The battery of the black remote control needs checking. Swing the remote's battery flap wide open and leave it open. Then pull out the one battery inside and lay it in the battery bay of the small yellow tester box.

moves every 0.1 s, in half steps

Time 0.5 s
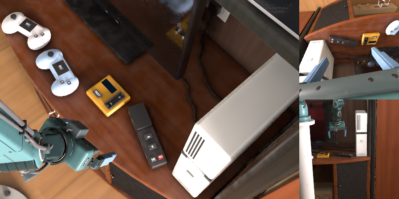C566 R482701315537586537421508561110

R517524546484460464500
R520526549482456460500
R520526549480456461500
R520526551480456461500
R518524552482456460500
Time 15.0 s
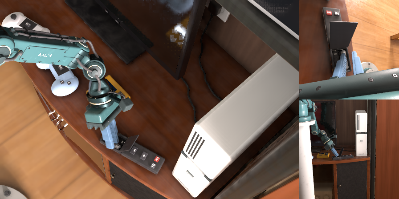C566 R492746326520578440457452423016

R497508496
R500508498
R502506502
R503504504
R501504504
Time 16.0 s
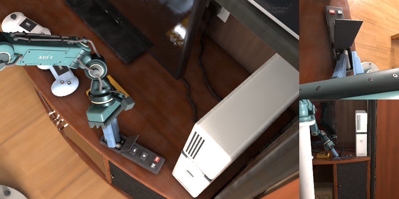C566 R493747327520578440457452423016

hold
hold
hold
R500502500
hold
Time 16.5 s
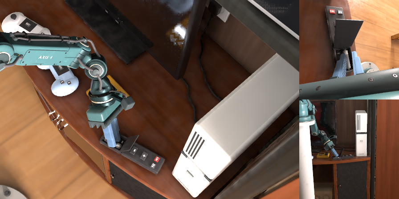C566 R493747328520578440457452423016

R500500502
hold
R500498502
R503498504
R505496507
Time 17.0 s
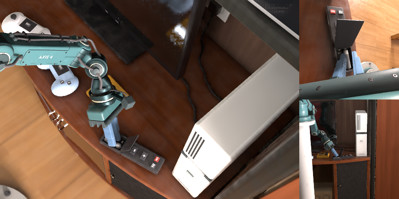C566 R493747328520578440457452423016

R506500509
R504502510
R503504506
R503504504
hold
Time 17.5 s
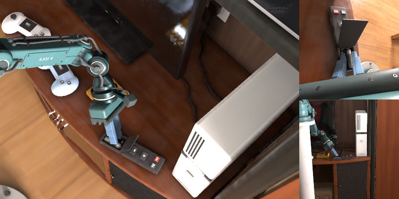C566 R494748330520578440457452423016

hold
hold
R500504500
R500510498
R497514494
R497512494
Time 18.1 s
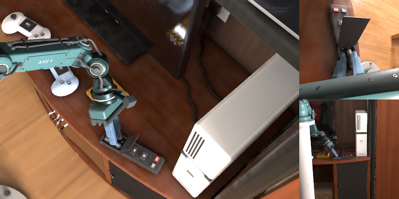C566 R494749329520578440457452423016

R497510494
hold
R497508496500500500496
hold
hold
R497508496500500500496
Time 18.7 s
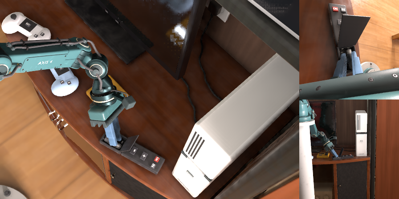C566 R493750329521577440457452423013

hold
R498508498500500502497
hold
hold
hold
R500504500
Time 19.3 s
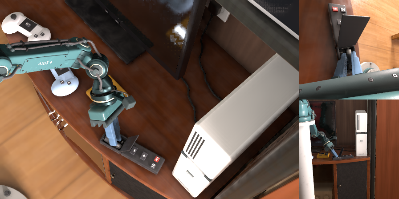C566 R493750329520577440457452424012

R500498502
R500488502
R503478504502498500500
R504470510504490499496
R503468516504482499508
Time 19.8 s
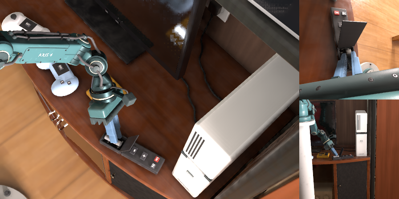C566 R494745330523578442460453421012

R501468522506476499500
R503468532510464498500
R505466544514452498500
R503466554516440497500
R500470563518432499500
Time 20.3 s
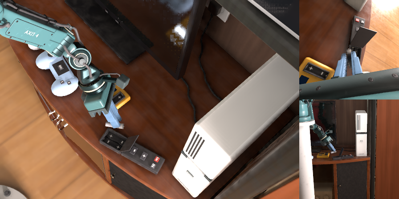C566 R494737340543582463493462408012

R499474569520426501500
R498484573521424503500
R497494571519426505500
R495504570519428507500
R496510561517434507500
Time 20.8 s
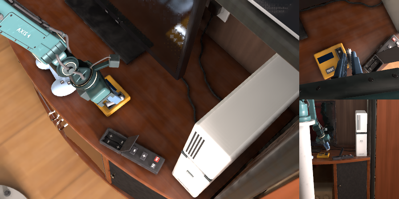C566 R493735357549587508551478417012

R496518541513452504500
R497520521507472503500
R499516508502488502500
hold
hold
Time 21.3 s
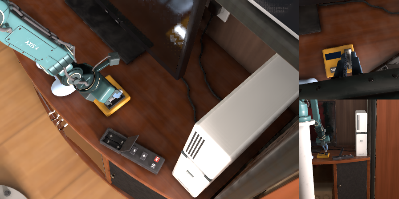C566 R493738362545587520566483427012

R500500498500500500500
hold
hold
R500508500
R500518500
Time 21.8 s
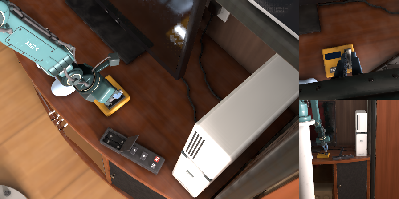C566 R493739362545587520566483427012

R500526500
R500526500
R500520500
R500514500500500500510
R500508500500500500505
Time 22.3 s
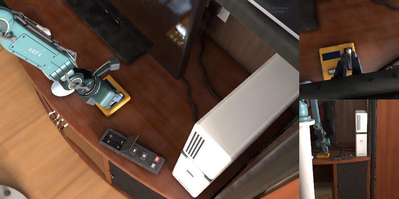C566 R493744362545587520566483427012

hold
hold
hold
hold
R500488500506504501500
R500472498513510504500
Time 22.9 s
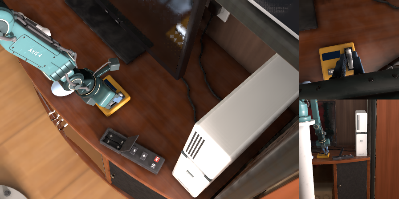C566 R493744362545587520565484426017

R498454488528520508500
R494450475540532512500
R490468447553540514500
R486494425557544515500
R483512407559546517500
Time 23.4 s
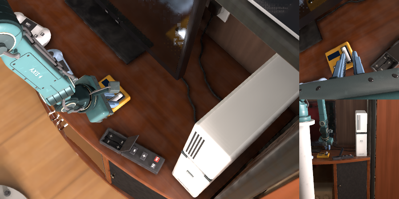C566 R491736352545581538543518411017

R483516406561546517500
R483516404561546517500
R485516403559546515500
R487514409555542514500
R489516421551538512500
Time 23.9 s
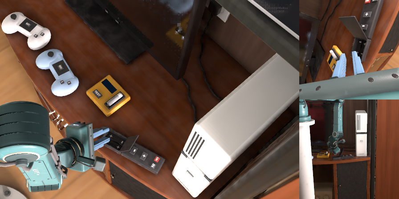C566 R487739329554564555504564423017

R499532458534524509500
R506548501
R515544528
R516528534
R523512541
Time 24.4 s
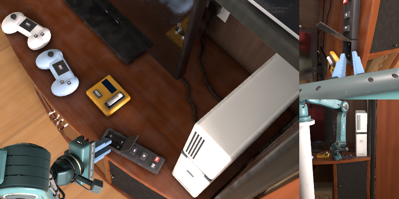C566 R489748327557557558493574433017

R524504549
R527500554
R529498552
R534498549
R538498547
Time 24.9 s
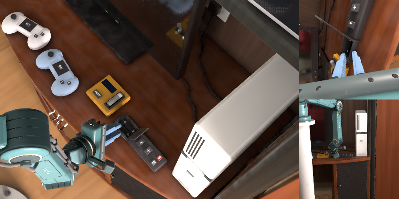C566 R496748340557558558493574433017

R535500539
R525498528
R510488511
R495472497500500500540
R481450481500500500540
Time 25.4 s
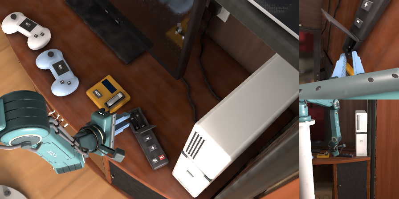C566 R500746345557558558493574433017

R474428474500500500540
R471414468500500500540
R471414468500500500540
R476434475500500500540
R483456484500500500540
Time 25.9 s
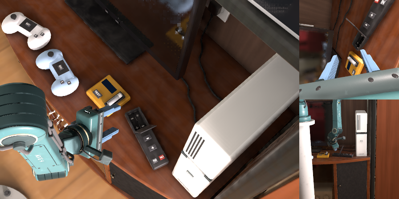C566 R494727338557558558493574433057

R493480493500500500540
R497494496502500500539
hold
R500500500
hold
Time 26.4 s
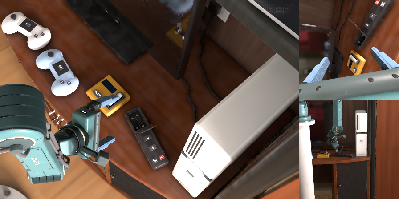C566 R492725337557557558493574434110

hold
hold
hold
hold
hold
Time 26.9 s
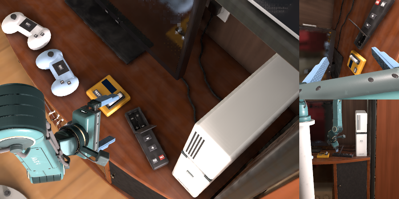C566 R493725337557557558493575434110

hold
hold
hold
hold
hold
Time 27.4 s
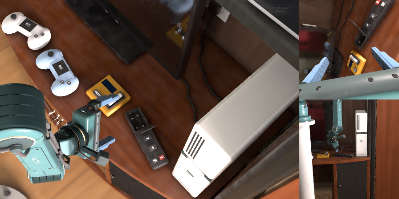C566 R493725337557557558493575434110

done
